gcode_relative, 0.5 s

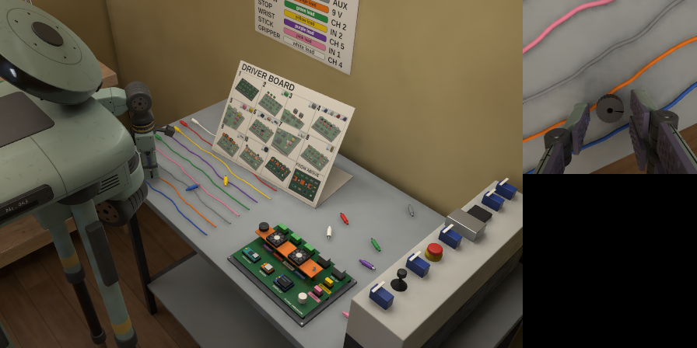R 424 203 33, 0 0 -100, -51 -86 0, 37. Base. Camera -127 -913 995, 51 58 -63, 74 -67 0

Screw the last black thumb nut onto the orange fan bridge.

G91 G1 X0.0 Y-0.1 Z-3.8 A0.3 B-0.3 C0.0 S13.9
